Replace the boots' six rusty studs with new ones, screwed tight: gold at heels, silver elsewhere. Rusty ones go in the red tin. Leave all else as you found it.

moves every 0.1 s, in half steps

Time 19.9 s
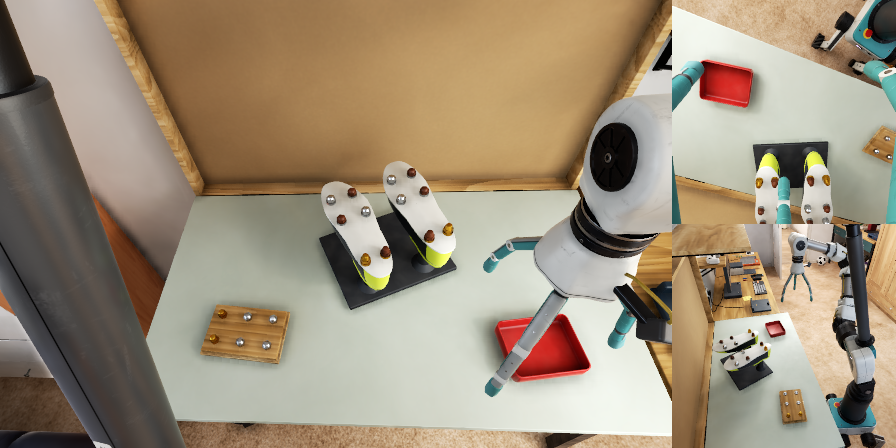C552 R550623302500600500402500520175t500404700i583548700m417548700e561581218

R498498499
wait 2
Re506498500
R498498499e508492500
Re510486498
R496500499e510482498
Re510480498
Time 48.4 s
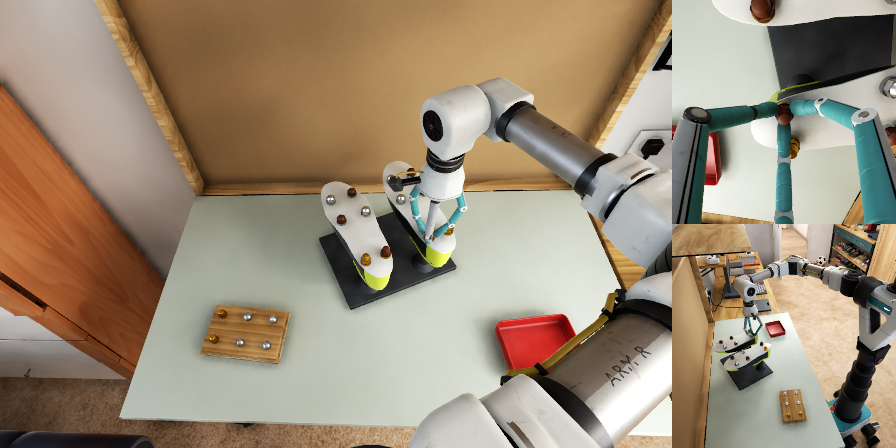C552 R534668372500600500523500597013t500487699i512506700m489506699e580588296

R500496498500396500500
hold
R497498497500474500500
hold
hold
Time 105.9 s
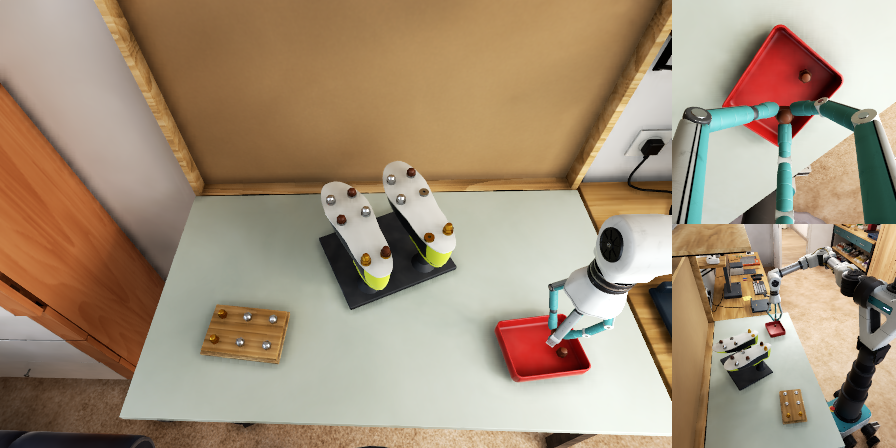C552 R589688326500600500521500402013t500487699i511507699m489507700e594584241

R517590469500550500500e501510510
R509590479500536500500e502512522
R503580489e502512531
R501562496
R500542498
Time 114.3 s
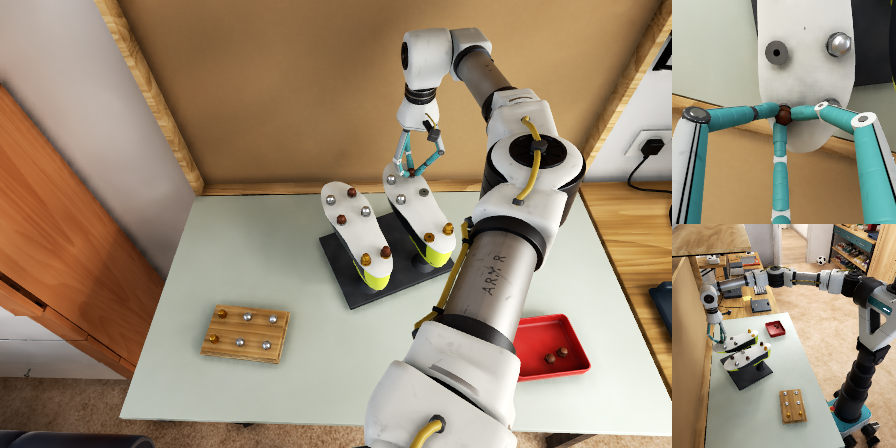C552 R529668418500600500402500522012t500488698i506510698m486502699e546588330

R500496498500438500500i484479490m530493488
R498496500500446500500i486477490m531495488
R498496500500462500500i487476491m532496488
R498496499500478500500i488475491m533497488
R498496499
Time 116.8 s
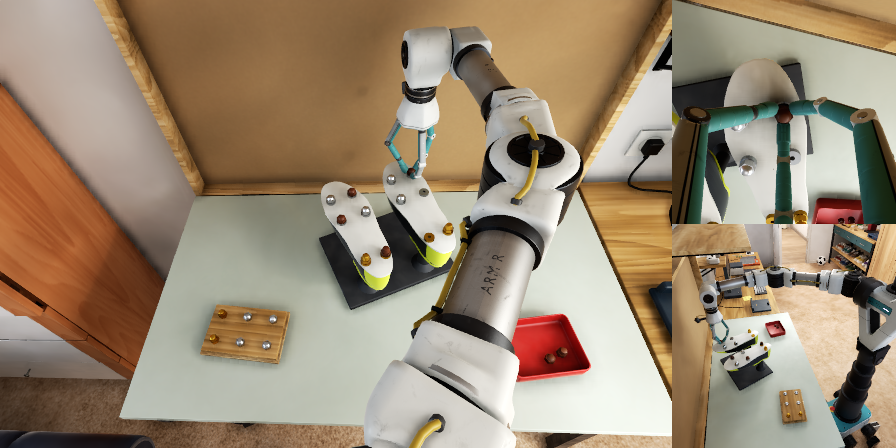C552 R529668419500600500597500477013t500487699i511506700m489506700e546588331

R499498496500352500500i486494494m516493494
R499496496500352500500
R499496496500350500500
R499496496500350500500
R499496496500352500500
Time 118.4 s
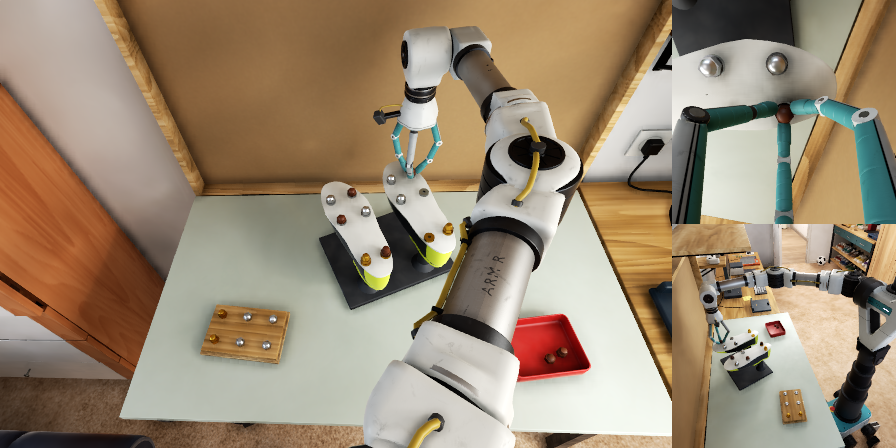C552 R529668419500600500530500595016t500486699i513507700m488507700e546588330

R499498496502572500500t500498500i501501500m498501500
R497498497502604500500t500498500i501502500m498501500
R497496497502626500500t500496500i503502500m497502500
R497496497500638500500
R497496497500642500500t500499500m497501500
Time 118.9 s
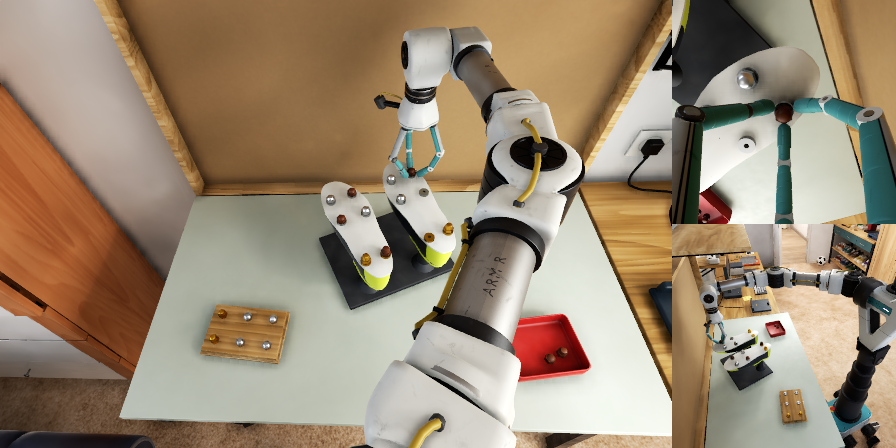C552 R529668419500600500586500551024t500482699i516509700m485509700e546589330

R497496497500642500500t500499500
R499496496500642500500e493498504
R499496496500642500500
R499496496502644500500
R497496497502644500500
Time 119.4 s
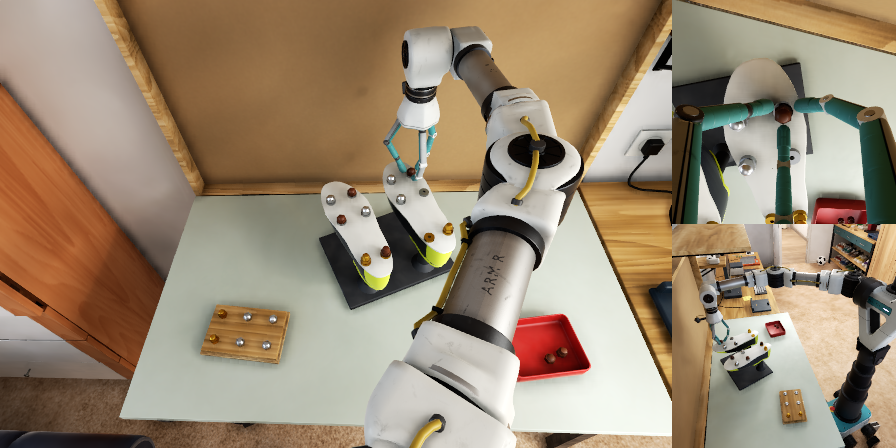C552 R529668419500600500591500458025t500481699i517509700m483509700e546588330

R497498497500644500500
R497496497500642500500
R497498497500642500500
R497496497500642500500
R499496496500644500500
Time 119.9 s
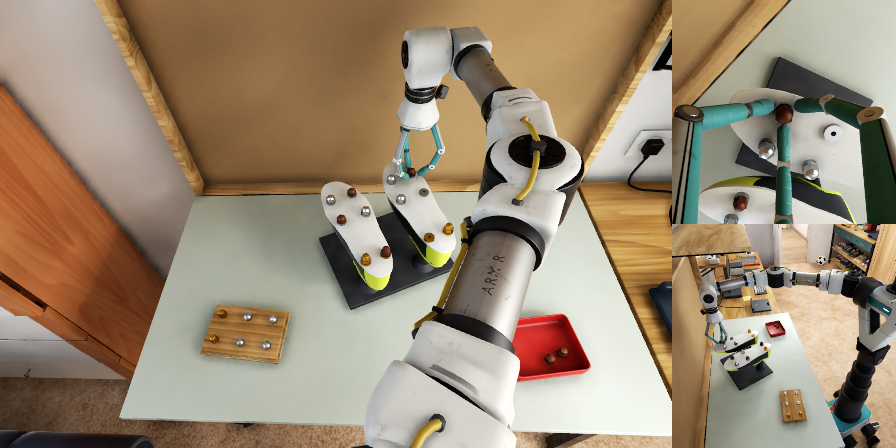C552 R529668419500600500518500402025t500481699i517509700m483509700e546588330

R499496496500644500500
R499498496500644500500
R499498496500644500500
R499498496500644500500
R499496496500644500500
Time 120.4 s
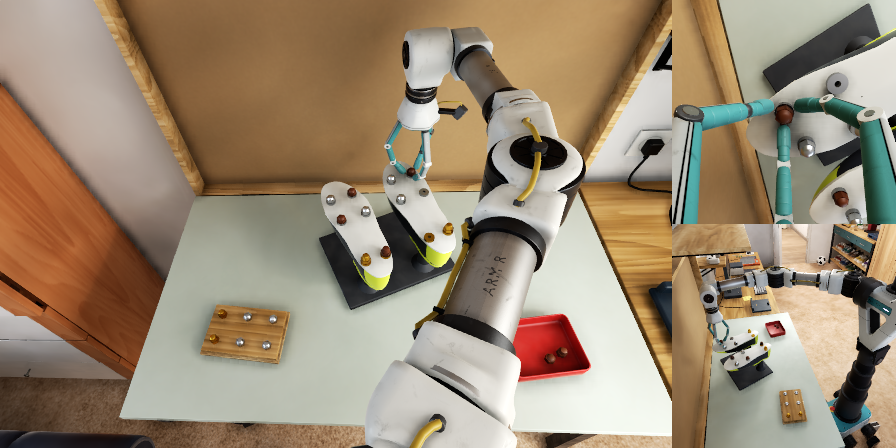C552 R529668419500600500429500430025t500481699i517509700m483509700e546588330

R499496496500642500500
R497496497500642500500e491496506
R497496497500642500500
R497496497500644500500
R497496497500644500500
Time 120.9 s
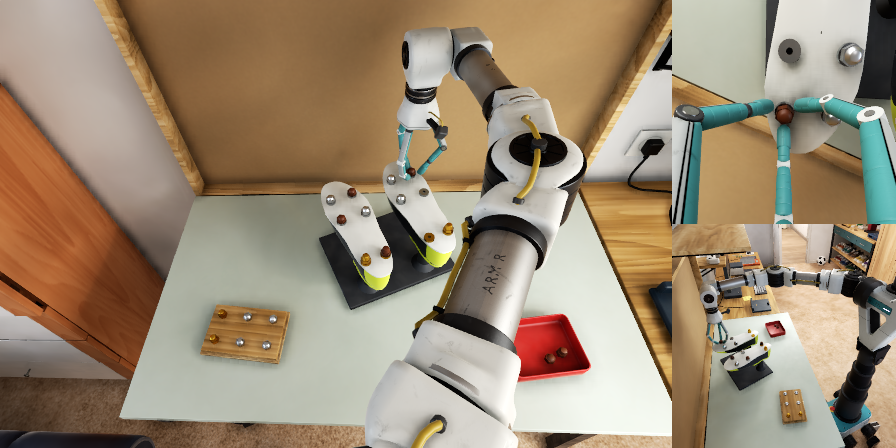C552 R529668419500600500402500518025t500481699i517509700m483509700e546587330

R499496496500640500500t500502501i497498500m503498500
R499496496500616500500t500504501i495497500m505497500
R499496496500588500500t500504500
R499496496500556500500t500506500i495497500m505497500
R499496496500532500500t500506499i499500499m506497499
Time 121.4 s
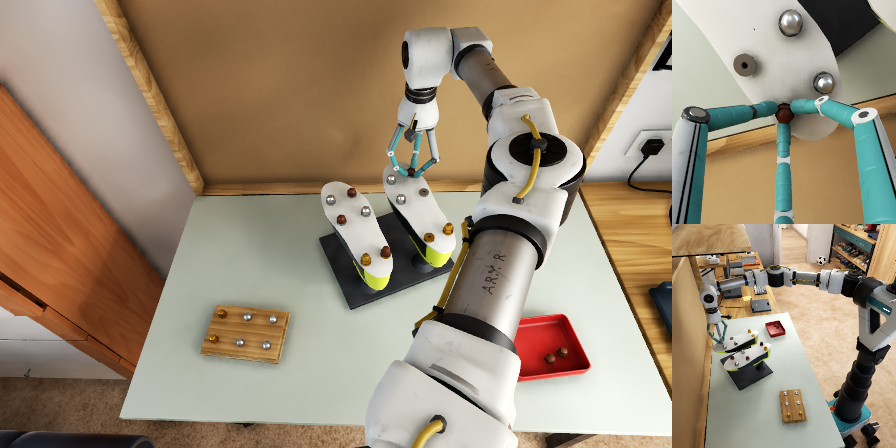C552 R529668419500600500434500575015t500486700i513507701m488507700e546587330

R497496497500508500500m501500499
R497498497500486500500t500503498i492496497m506496497
R497496497500444500500t500507497i486493495m511493495
R497496497500402500500
R499496496500370500500i489494496
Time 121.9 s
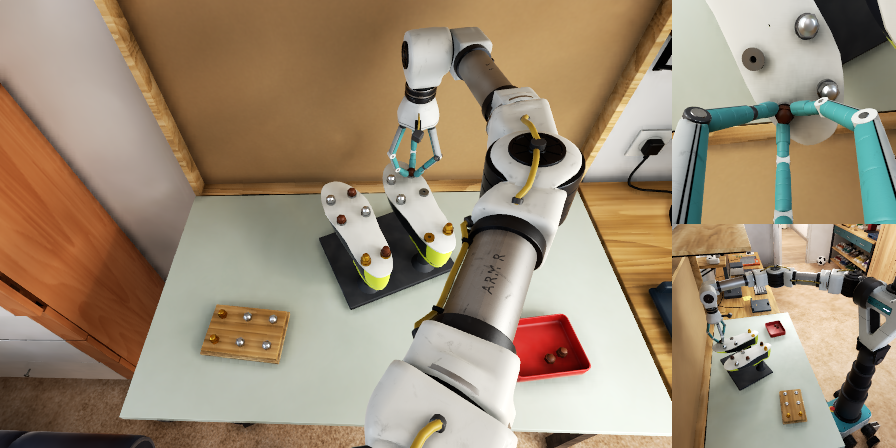C552 R529668419500600500416500554013t500487699i511507699m488506699e546587330

R499496496500356500500i490493496m512495496
R499496496500350500500
R499496496500350500500
R499496496500348500500
R499496496502348500500
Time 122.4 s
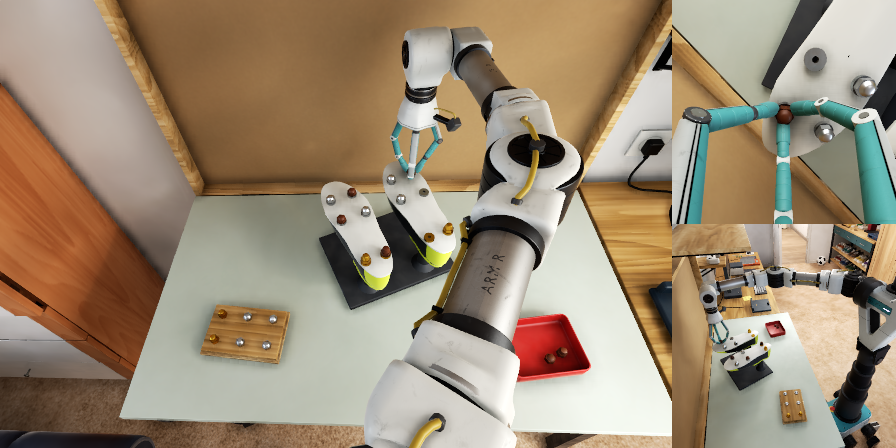C552 R529668419500600500409500458013t500487699i511507699m488506700e546588330

R499496496502348500500
R499496496502348500500
R499496496500348500500
R499496496500348500500i491492497m513496496
R499496496500348500500
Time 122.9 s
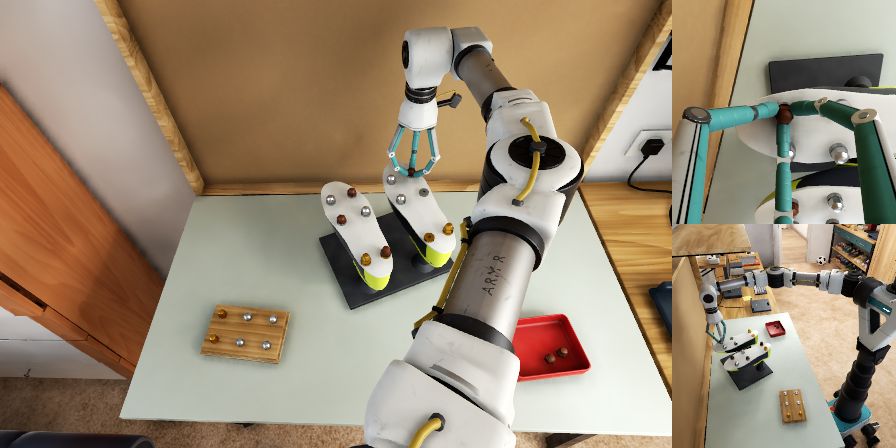C552 R529668419500600500489500401013t500487699i511507700m488506700e546588330

R499494496500348500500
R499496496502348500500
R499496496502350500500t500509497i489492495m514495495
R499496496502350500500t500510497i488491495m515494495
R499496496500348500500t500511496i486490494m517493494e492498502
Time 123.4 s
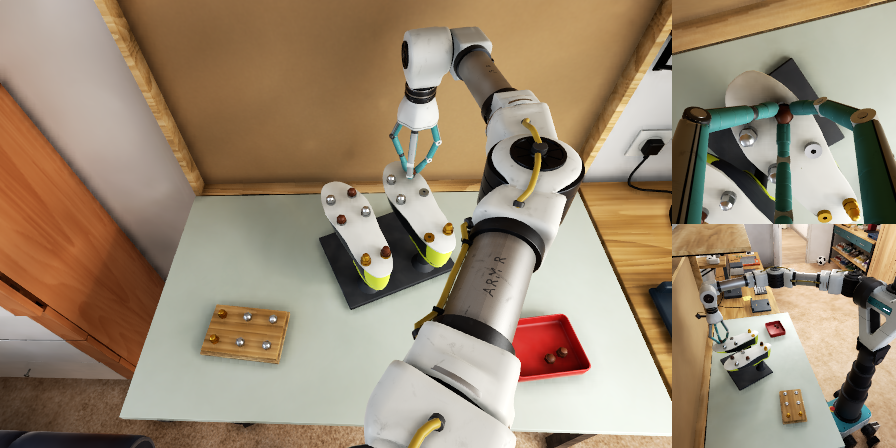C552 R529668419500600500579500438013t500487699i511506700m489506700e546589330

R499496496500348500500
R499494496500348500500
R499496496500348500500i486491494
R499496496500348500500
R499496496500348500500
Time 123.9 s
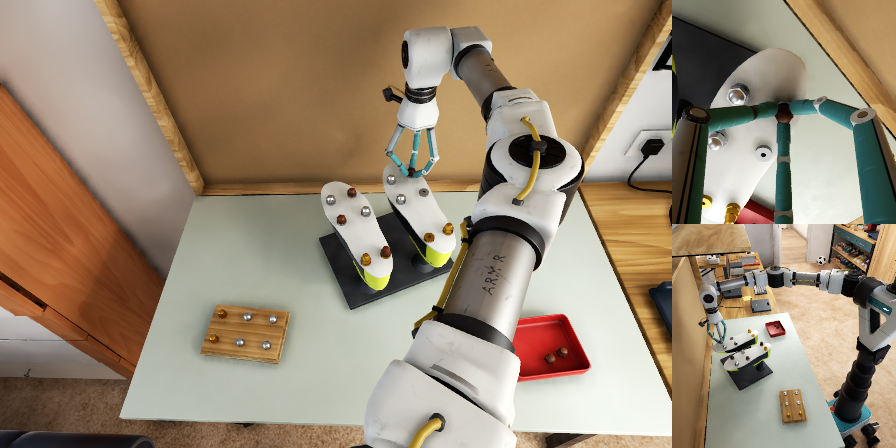C552 R529668419500600500594500535013t500487699i512506700m489506699e546588330

R499494496500348500500t500509497i488493495m513495495
R499494496500348500500t500508497i490494496m511496496
R499494496500356500500
R499496496500394500500t500509497i488493495m512495495
R497496497500438500500t500510497i486492495m514494495
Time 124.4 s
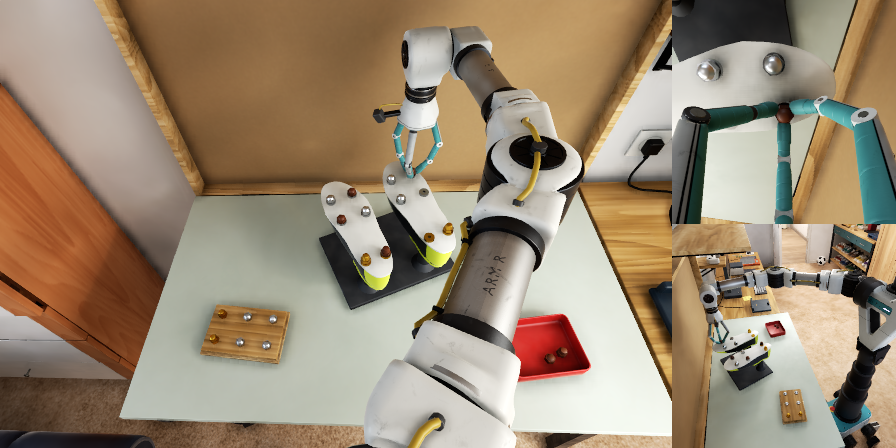C552 R529668419500600500530500596013t500487699i512506700m490506699e546588330

Rt500511496i485491494m515493494
hold
Rt500509497i487492495m512494495
Rt500507498i489494496m510495496
Rt500505498i492495497m508496497
R499494496500504500500t500502499i497498499m503499499
R499494496500510500500t500499500i501500500m500501500
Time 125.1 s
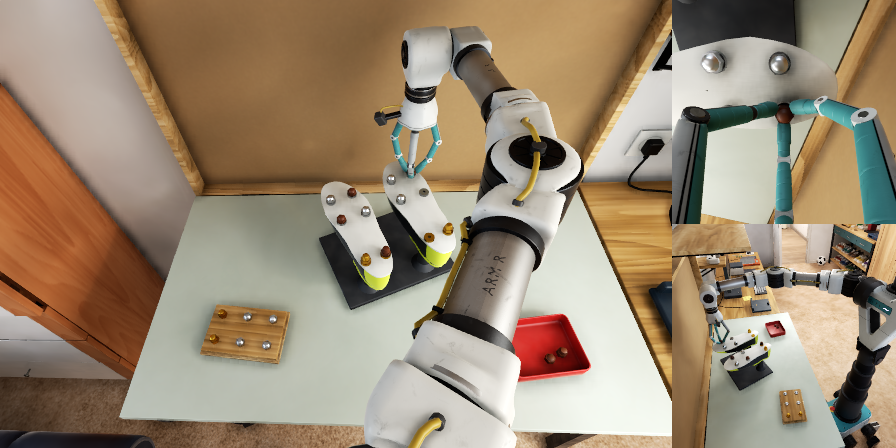C552 R529668419500600500523500597014t500487699i513506700m489506699e546588330

R499496496500522500500t500499500i501501500m499501500
R497496497502540500500t500498500i501501500m499501500
R497496497502574500500t500498500i502501500m498501500
R497496497500608500500t500497500i503502500m497501500
R499496496500634500500m496502500
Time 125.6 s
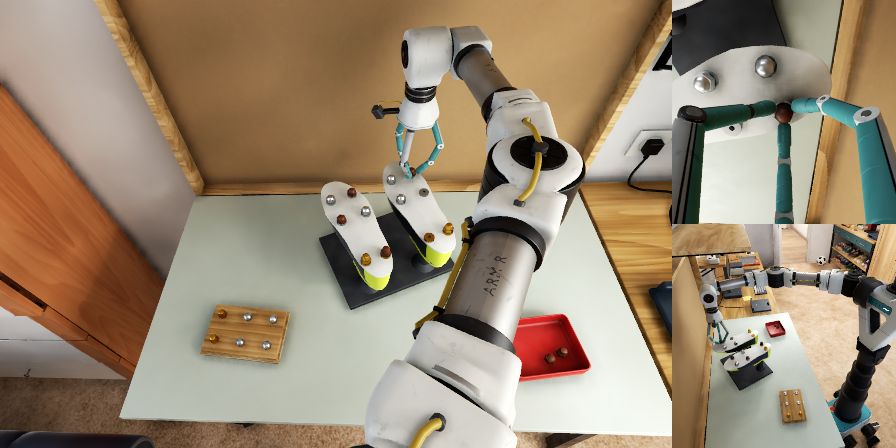C552 R529667419500600500555500584020t500483699i516508700m487508700e546588330

R499498496500646500500
R499498496500650500500i500501500
R499496496500652500500t500499501
R499496496500652500500e494498501
R497496497500652500500
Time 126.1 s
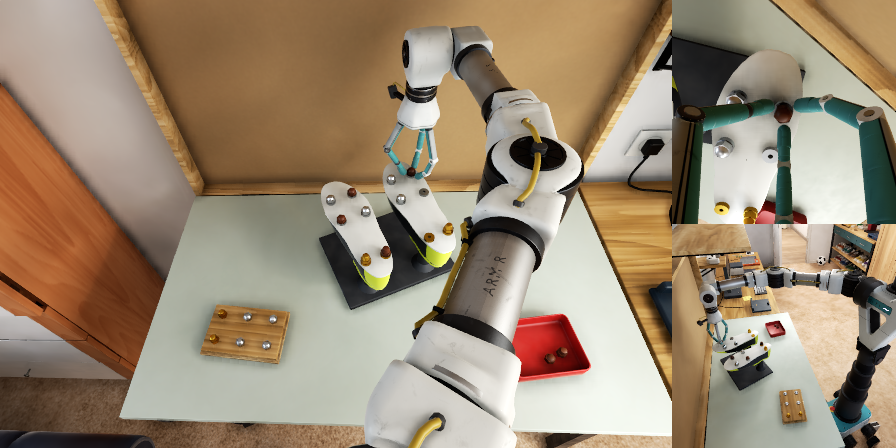C552 R529668419500600500600500500025t500481700i517509700m484510700e546588330

R497496497500652500500
R497496497500652500500
R499498496500654498500
R499498496500654498500
R499496496500652498500
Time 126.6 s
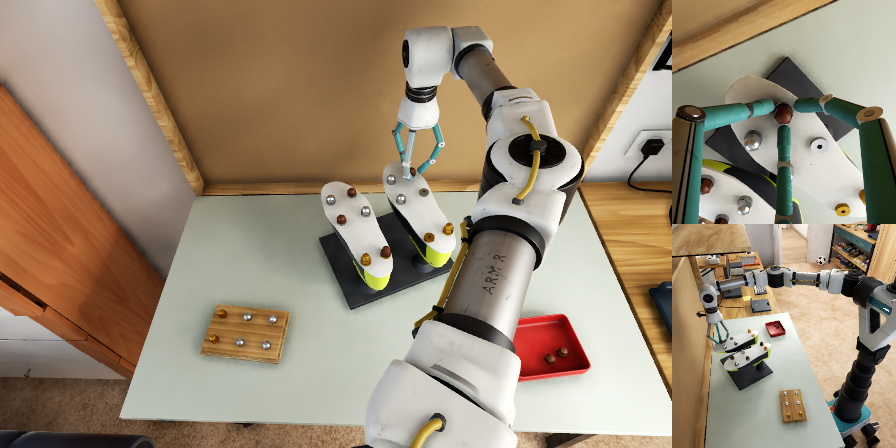C552 R529668419500600500551500414025t500481700i517509700m484510700e546588330

R497496497500652500500
R497496497500652500500
R499496496500652500500
R499496496500652500500
R499496496500652500500
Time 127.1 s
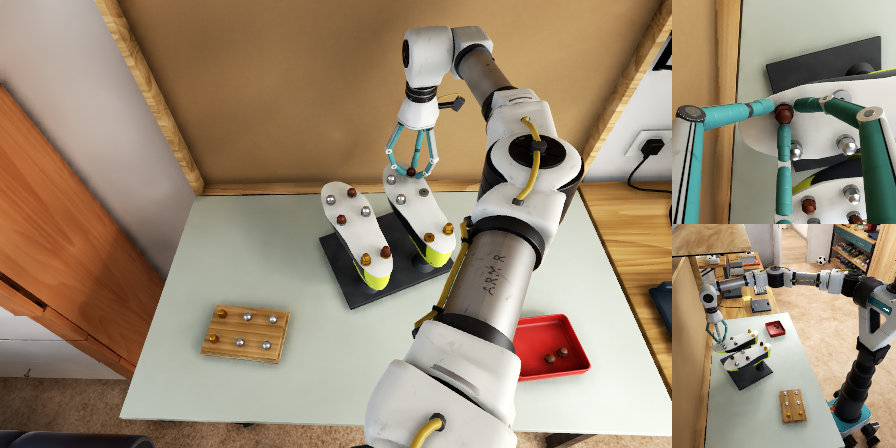C552 R529667419500600500453499412025t500481700i517509700m484510700e546588330

R497496495500652500500
R497496497500654498500
R497496497500654498500e491496504
R497496497500652500500
R499496496500652500500
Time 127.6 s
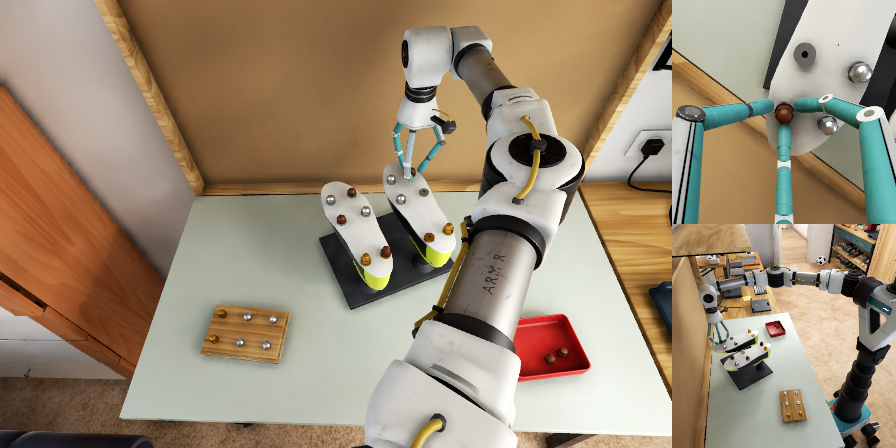C552 R529667419500600500400500495025t500481700i517509700m484510700e546587330

R499498496500648500500t500504500i496498500m503498500
R499498496500622500500t500506500i494497500m505497500
R497498497500592500500t500506500
R497496497500558500500t500506500i498499500m505497500
R499496496500532500500t500502499i497499499m501499499
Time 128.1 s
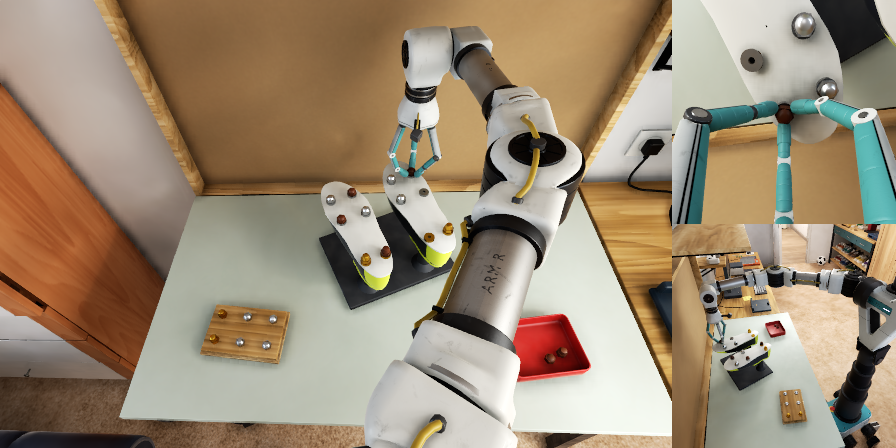C552 R529668419500600500425500566016t500487700i513507701m488507700e546587330

R497496497500508500500t500505498i492496497m506496498
R497496497500486500500t500509496i486493494m511493495
R497496497502444500500t500508497i487494495m510493496
R499496496502404500500m510494496
R499494496502374500500i489493496
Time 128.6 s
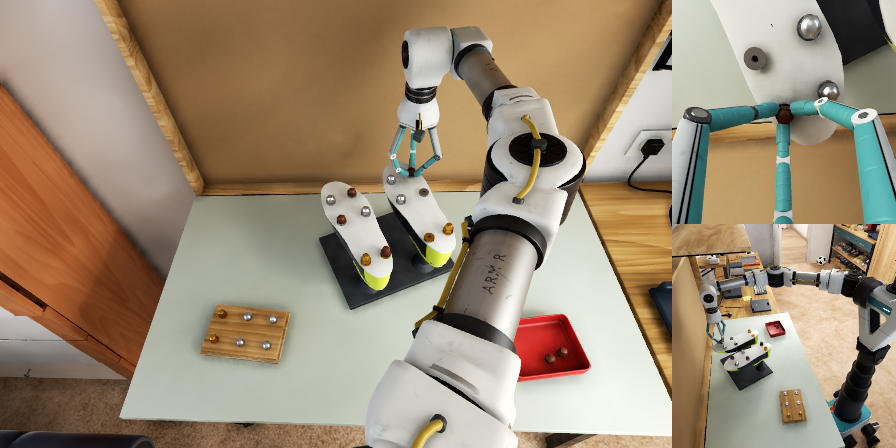C552 R529668419500600500415500553013t500488699i511507700m488506699e546587330

R499494496500360500500m511496496
R497496497500354500500
R497496497500352500500
R497494497500352500500
R497494497500352500500
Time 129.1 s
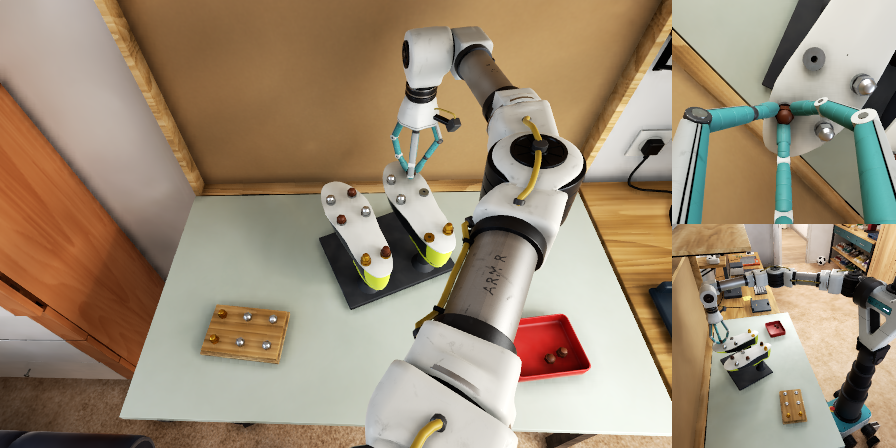C552 R529668419500600500408500460013t500488699i511507700m488506699e546588330

R497494497500352500500
R497494495502352500500
R499494494502350500500
R499494494502350500500
R499494496500350500500
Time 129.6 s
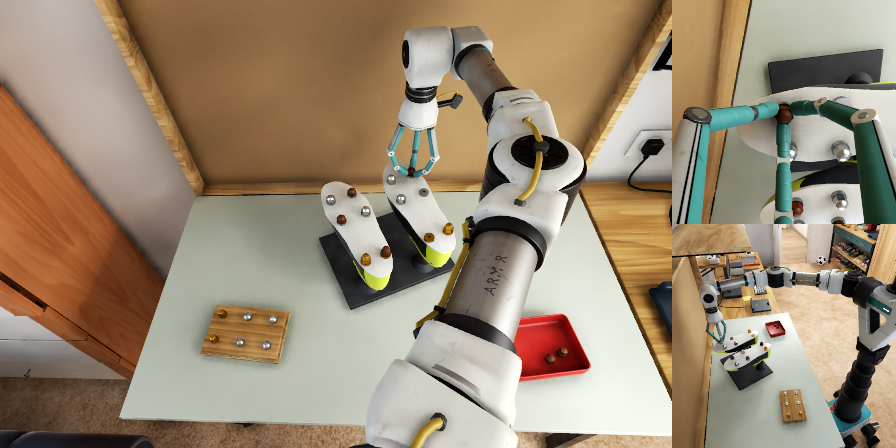C552 R529668419500600500484500401013t500487699i511507700m488506699e546588330

R499494496500352500500i490493496m512497496
R499494496500352500500
R499494494502352500500
R499494494502352500500e495498505
R499494496502352500500
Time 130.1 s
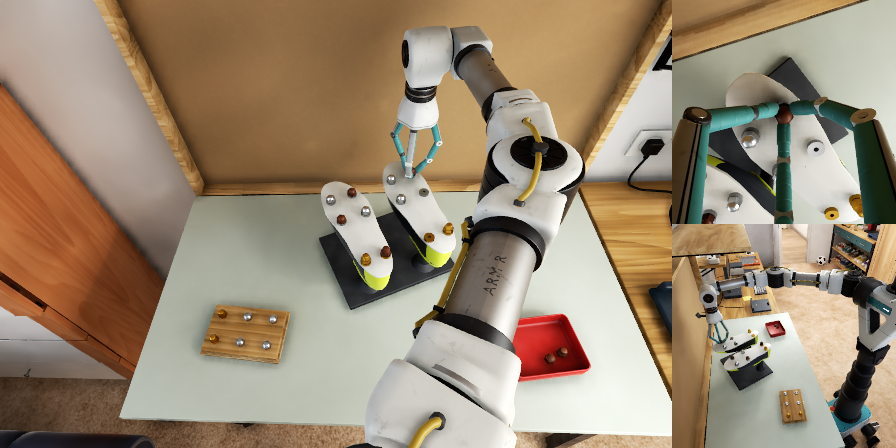C552 R529668419500600500575500433013t500487699i512506700m488506699e546588330

R499494496500352500500t500509497i489492495m513496495
R499496496500352500500t500510497i487492495m514495495
R499494496500352500500t500508497i490493496m511497496
R499494496500350500500t500509497i489493495m513496495
R499494496502350500500t500508497i490494496m511497496
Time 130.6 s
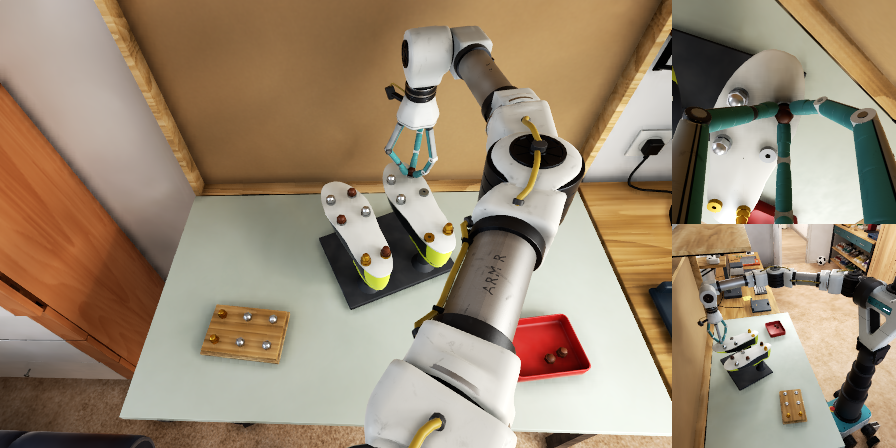C552 R529667419500600500596500526013t500487699i512506700m489506699e546588330

R499494496502350500500t500509497i488493495m512496495
R499494496502352500500t500510497i487492495m514495495
R499494496500360500500t500512496i485491494m515494494
R499494496500396500500
Rt500510497i487493495m512495496
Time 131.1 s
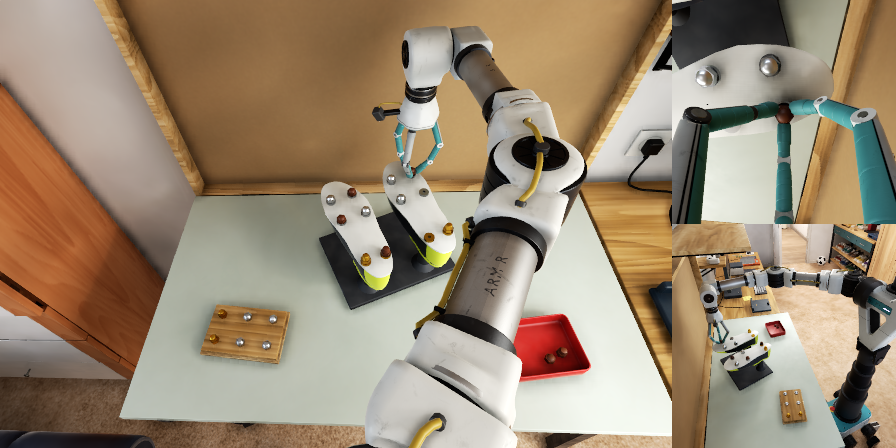C552 R529667419500600500535500594013t500487699i512506700m489506699e546588330

R499494496500474500500t500508498i489494496m510496497
hold
hold
hold
R499496496500504500500t500506498i492495497m508497497
